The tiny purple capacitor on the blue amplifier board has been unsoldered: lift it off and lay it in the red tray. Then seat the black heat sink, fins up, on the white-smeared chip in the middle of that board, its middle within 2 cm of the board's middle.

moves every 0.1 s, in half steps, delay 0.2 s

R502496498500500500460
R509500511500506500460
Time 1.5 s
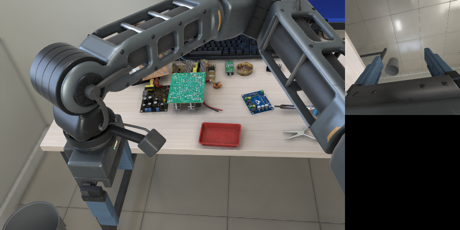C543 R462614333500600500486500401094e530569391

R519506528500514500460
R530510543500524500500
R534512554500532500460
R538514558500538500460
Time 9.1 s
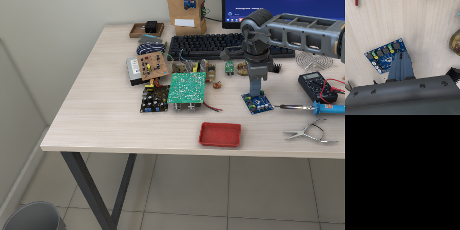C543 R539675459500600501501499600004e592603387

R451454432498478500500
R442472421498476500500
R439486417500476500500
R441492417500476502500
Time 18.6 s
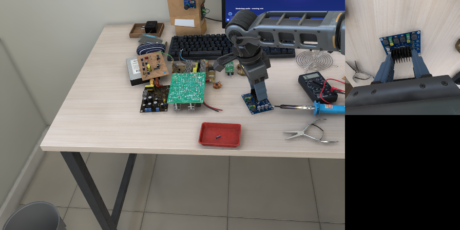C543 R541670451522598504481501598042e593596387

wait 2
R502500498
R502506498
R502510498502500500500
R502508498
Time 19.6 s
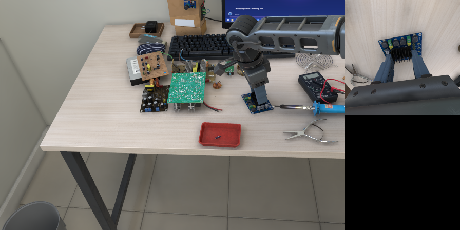C543 R541673451522598504481500598042e593597387

R500500498
hold
hold
hold
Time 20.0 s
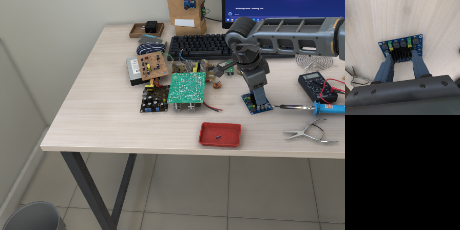C543 R541674451522598504481500598042e592598387

R502496498500500500510
R502496498500500500509
hold
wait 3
R500490498
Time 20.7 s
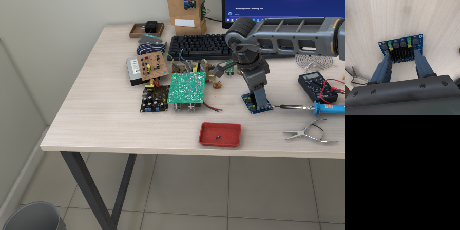C543 R541674451522598504481500598051e592598387

R498476498
R499454492
R500434484e515472496
R503426474
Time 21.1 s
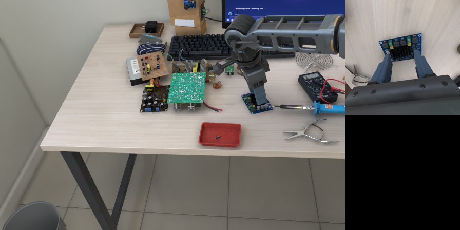C543 R540672451522598504481500598051e592597387

R506430464
R508440463
R506450466
R507464473
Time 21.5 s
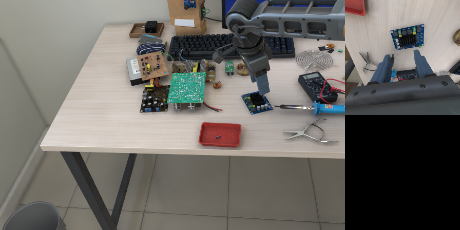C543 R541657445522597505480500598051e597590386

R504476480
R503484488
hold
hold
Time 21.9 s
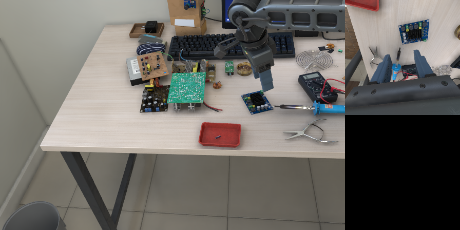C543 R542651440522597505480500598051e601585383

hold
hold
hold
hold
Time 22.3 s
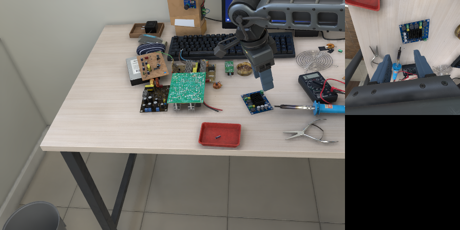C543 R542651440522597504481500598051e601585383

hold
hold
hold
hold
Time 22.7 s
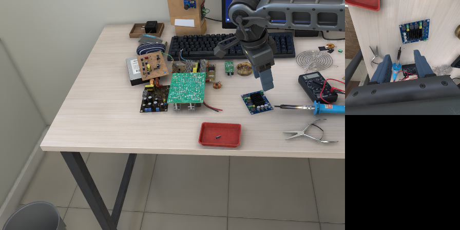C543 R542651440522597504481500598051e601585383

done
